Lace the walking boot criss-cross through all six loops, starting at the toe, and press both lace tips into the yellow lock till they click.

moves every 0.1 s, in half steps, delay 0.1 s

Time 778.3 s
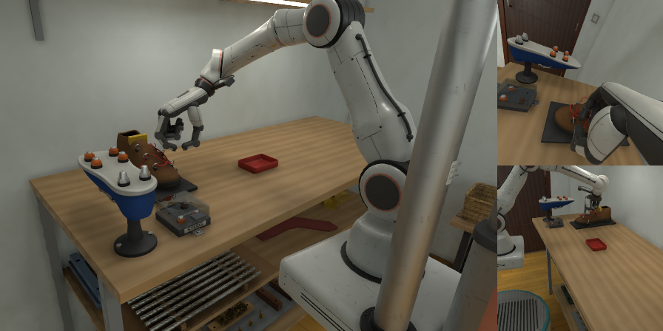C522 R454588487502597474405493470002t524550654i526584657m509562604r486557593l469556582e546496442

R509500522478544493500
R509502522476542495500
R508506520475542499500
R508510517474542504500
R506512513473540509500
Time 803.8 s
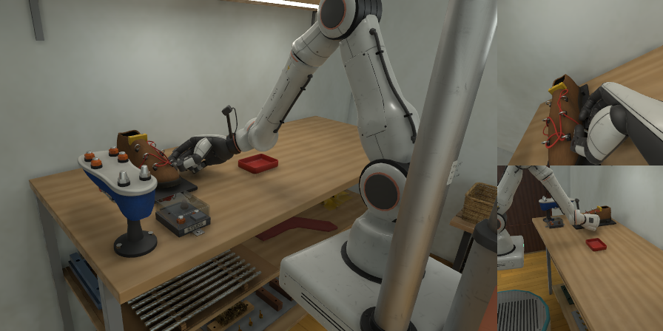C522 R446602488424545453453512588000t524552654i526582657m509562606r486557594l470555584e551492438

Rt500502501i500496500
hold
Rt500502501i500496500
Rt500503501i501495500
hold
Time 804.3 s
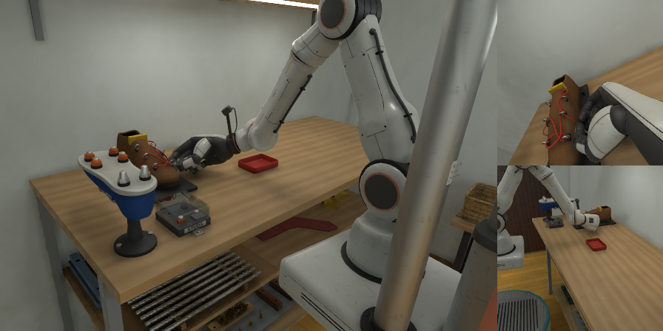C522 R446602489424545454454512588000t524555654i526579657m509562606r486557594l470555584e551492438

Rt500503500i501494499
Rt500504500i501494499
hold
Rt500504500i500494499
Rt500504500
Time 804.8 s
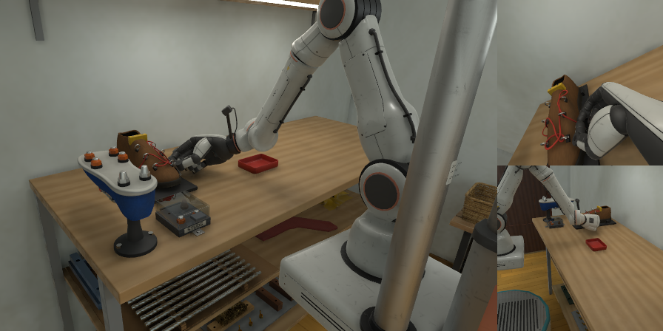C522 R446602489424545454454512588000t524559655i526577658m509562606r486557594l470555584e551492438

Rt500504500i501494498
Rt501502499i501496498m499500499
Rt501504497i501493496m500500496r500501496l501501497
Rt501505497m500499495r500500496l501501496
Rm500500495r500500496
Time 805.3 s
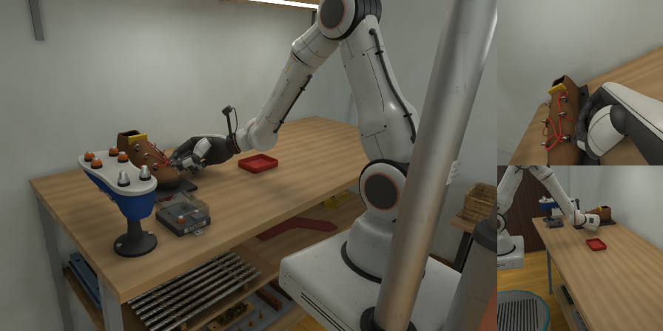C522 R446602489424545454454512588000t524560655i526577657m509562602r486557590l470556582e551492438

Rm500500495r500500496l501501497
Rm500500496r500500496l501501497
Rm500500496r500501496l500501497
Rm500500496r500501496l500501497
Rm500500496r499501496l500501497
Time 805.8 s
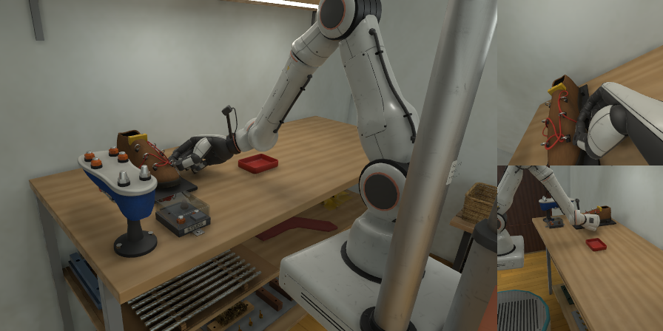C522 R446602489424545454454512588000t524560655i526577657m509562595r486558585l470558577e551492438

Rm500500496r499501496l500501497
Rm500501496l500501497
Rr500502498
Rm500502498
Rr500502499
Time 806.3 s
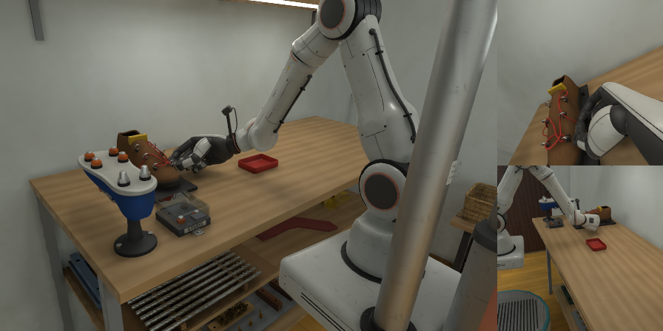C522 R446602489424545454454512588000t524560655i526577657m510563589r486560580l469559573e551492438

hold
hold
hold
hold
hold
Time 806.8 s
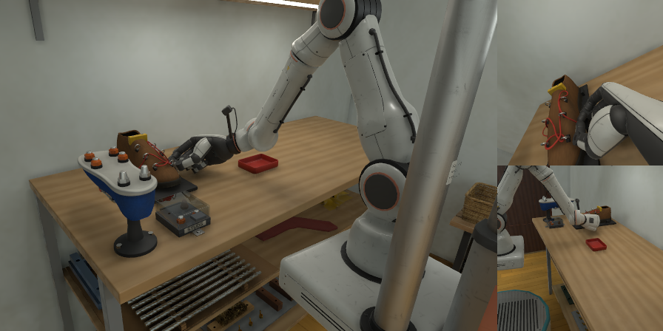C522 R446602489424545454454512588000t524560655i526577657m510564589r486561580l469559573e551492438

hold
hold
hold
hold
hold
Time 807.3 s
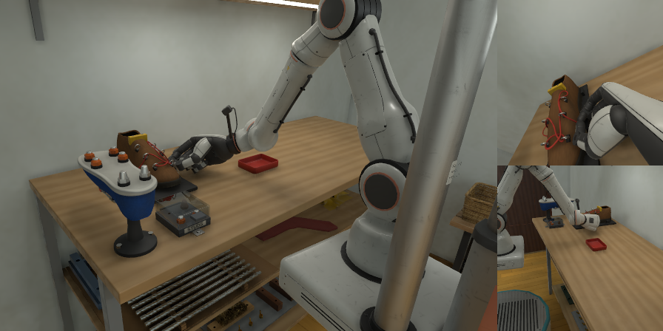C522 R446602489424545454454512588000t524560655i526577657m510564589r486561580l469559573e551492438

R500500492
R503498494
R506496497
R508492500
R508490503
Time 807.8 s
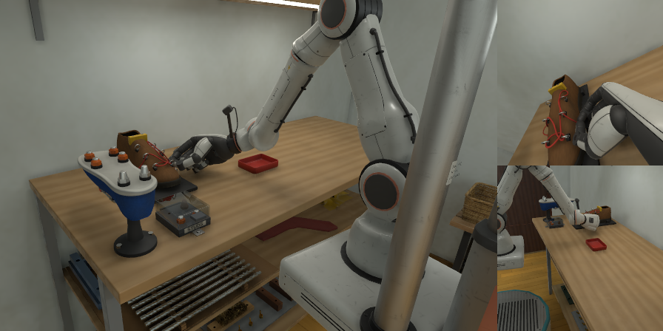C522 R447601489424545453453512588000t524560655i526576658m510564589r486561580l469559573e552492437

R510488505t501504498i501494497
R510488505t501503499i501495498m500499502r500500501l501499501
R507490502m500499504r500499503l501499503
R504492502m500499505r500499504l501498504
Rm499499505r500499503
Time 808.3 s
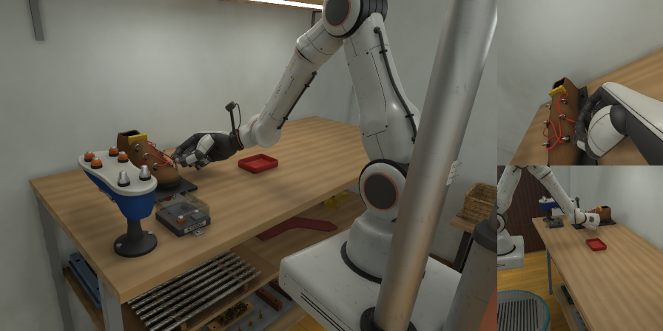C522 R449599490424545453453512588000t524559655i526576658m510563593r486560583l470558575e553491436

Rr500499502
Rl500500501
Rm500500501
Rr499500501
hold
